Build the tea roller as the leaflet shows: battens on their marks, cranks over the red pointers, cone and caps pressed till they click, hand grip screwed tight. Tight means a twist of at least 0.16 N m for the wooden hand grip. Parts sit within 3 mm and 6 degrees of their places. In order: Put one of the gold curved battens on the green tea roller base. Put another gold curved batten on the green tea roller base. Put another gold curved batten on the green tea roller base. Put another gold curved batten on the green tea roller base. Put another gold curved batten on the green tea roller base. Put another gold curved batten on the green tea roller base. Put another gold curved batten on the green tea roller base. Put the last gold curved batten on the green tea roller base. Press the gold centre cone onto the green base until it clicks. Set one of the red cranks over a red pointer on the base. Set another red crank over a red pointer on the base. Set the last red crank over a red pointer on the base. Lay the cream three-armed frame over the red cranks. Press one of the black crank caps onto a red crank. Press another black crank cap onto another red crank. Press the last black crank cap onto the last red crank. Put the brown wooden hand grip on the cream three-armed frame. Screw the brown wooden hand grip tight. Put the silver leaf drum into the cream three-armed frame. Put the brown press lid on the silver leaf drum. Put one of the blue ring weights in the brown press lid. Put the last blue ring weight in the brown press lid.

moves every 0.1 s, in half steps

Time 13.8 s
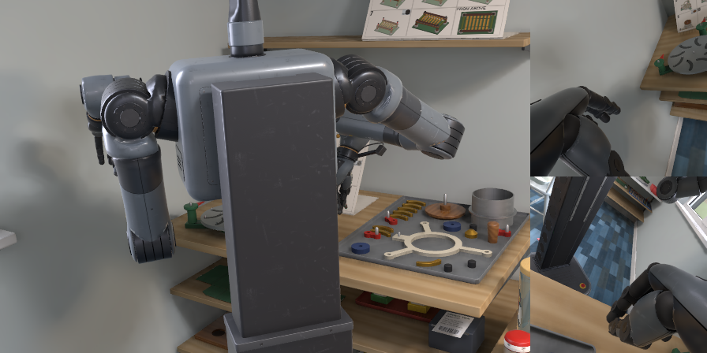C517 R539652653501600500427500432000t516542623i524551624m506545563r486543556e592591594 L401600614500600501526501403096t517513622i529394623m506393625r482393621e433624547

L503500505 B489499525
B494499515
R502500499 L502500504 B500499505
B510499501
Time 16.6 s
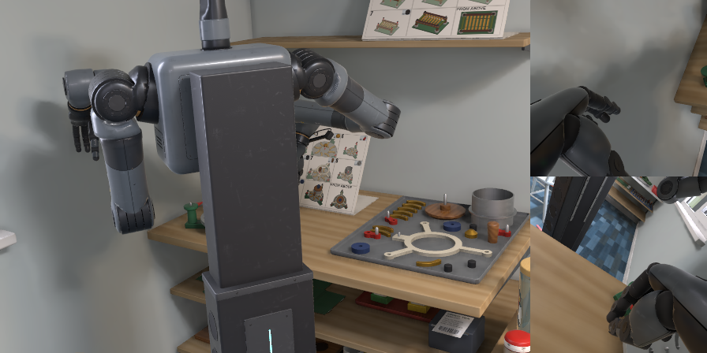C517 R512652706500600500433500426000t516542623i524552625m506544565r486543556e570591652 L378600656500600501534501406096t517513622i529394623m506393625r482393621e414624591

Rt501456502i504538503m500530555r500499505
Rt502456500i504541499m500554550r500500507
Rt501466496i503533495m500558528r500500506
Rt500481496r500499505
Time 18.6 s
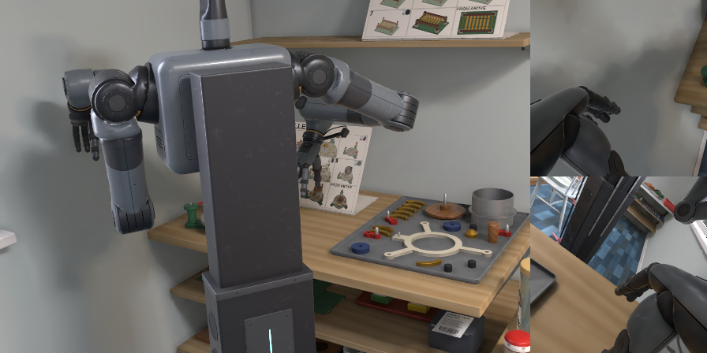C517 R526649693500600500441500419081t517500624i528596627m506600625r487540567e581584641 L378600656500600501534501406096t517513622i529394623m506393625r482393621e414624591

R570510430500478500500t500510500m500488500
R570512430498478501500t500511500i500495499m500488500
R570514430497480499500t500514500i499491500m500488500
R570516430499480498500t500512500i499488500m500488500
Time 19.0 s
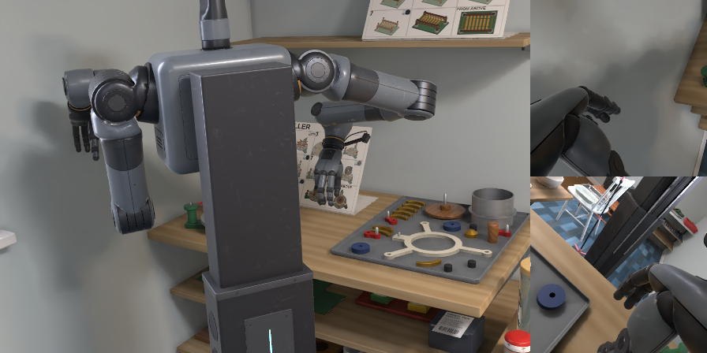C517 R542651677500600500455500411056t517514624i527587625m506585625r487540567e589575628 L378600656500600501534501406096t517513622i529394623m506393625r482393621e414624591

R570518430500478500500t500509500i499489500m500488500
R570520430498478501500t500509500i499488500m500488500
R568520431497478499500i499488500m500488500
R568522431499478498500t500503500i499494500m500494500
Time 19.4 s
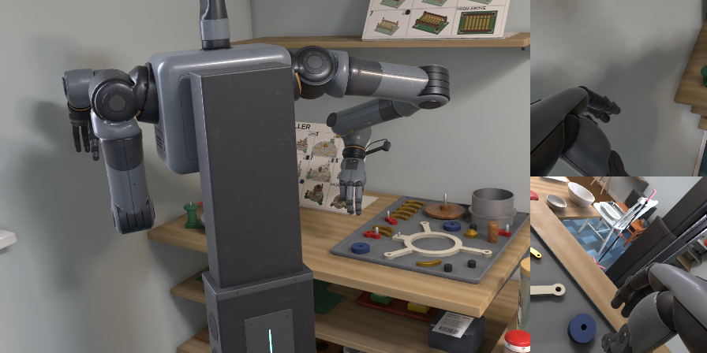C517 R557656662500600500471500404029t517525624i526571625m506570625r487540567e594566617 L378600656500600501534501406096t517513622i529394623m506393625r482393621e414624591

R568524431500478500500t500502500i499495500m500496500
R568524431500478500500t500504499i500498499m500498499
R566526432500478500500t500501500i500497500m500499500
R567528434499480498500
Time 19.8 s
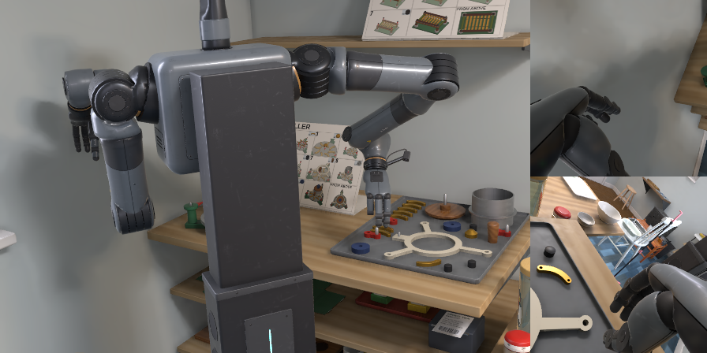C517 R572661647499600500487500401021t517528624i525567624m506566624r487540567e595559607 L378600656500600501534501406096t517513622i529394623m506393625r482393621e414624591

R567530434499480498500t500499500
R566532435502480499500
R564534436502480499500
R557534444499484498500
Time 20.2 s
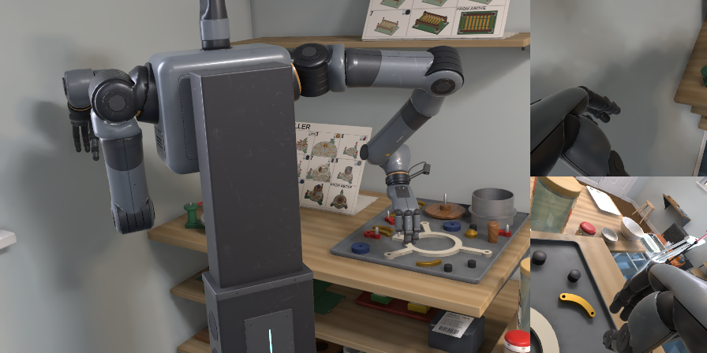C517 R587668633499600500503500400022t517528624i525566625m506566625r487540567e595555600 L378600656500600501534501406096t517513622i529394623m506393625r482393621e414624591

R545534457499488498500
R530532471500492500500
R517526485
R508516494
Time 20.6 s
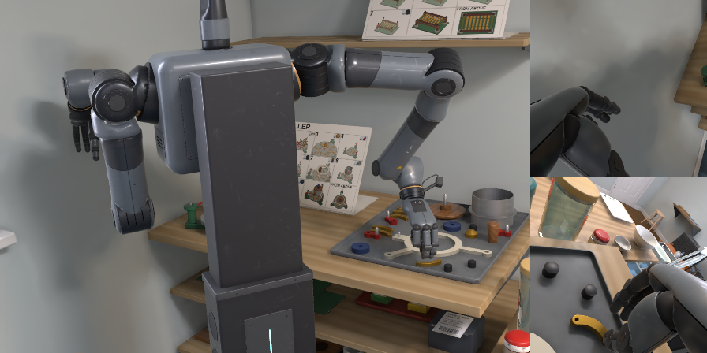C517 R595675626499600500509500400022t517528624i525566625m506566625r487540567e595557598 L378600656499600501534501406096t517513622i529394623m506393625r482393621e414624591

hold
hold
hold
R509504504502498499500
R516512510501496497500
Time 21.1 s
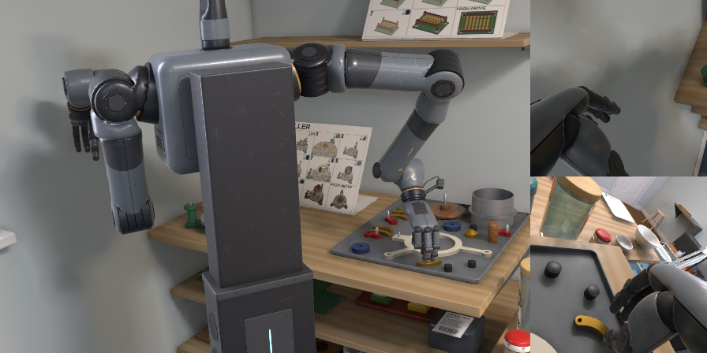C517 R596676626500600500510500400022t517528624i525566625m506566625r487540567e595557598 L378600656499600501534501406096t517513622i529394623m506393625r482393621e414624591

R514520509
R507522505500498500500
R503520501
R502516499
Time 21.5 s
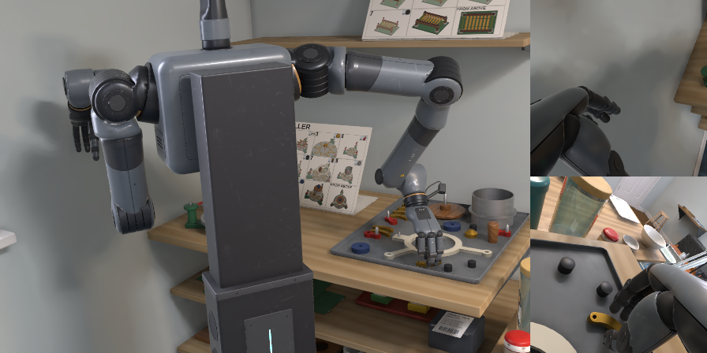C517 R598681627500600500511500401022t517528624i525566625m506566625r487540567e594562600 L378600656499600501534501406096t517513622i529394623m506393625r482393621e414624591

hold
Rt500503500i500496500m500497500
Rt500505500i499494500m500494500
Rt500505500i499494500
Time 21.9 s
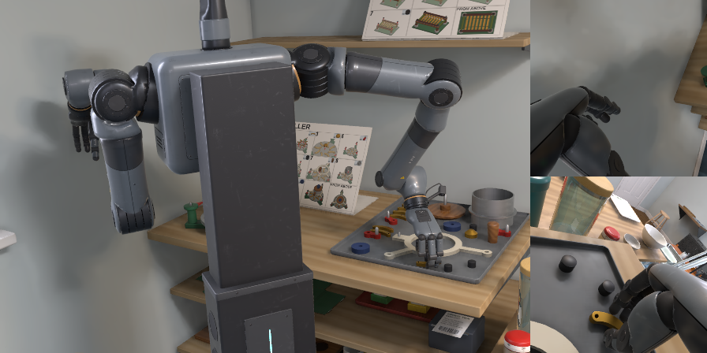C517 R598682627500600500511500401017t517530624i525563625m506564625r487540567e594563600 L378600656499600501534501406096t517513622i529394623m506393625r482393621e414624591

Rt500505500i499494500m500494500
Rt500505500i500499500m500494500
Rt500502500m500494500
Rt500503499i500496499m500498499
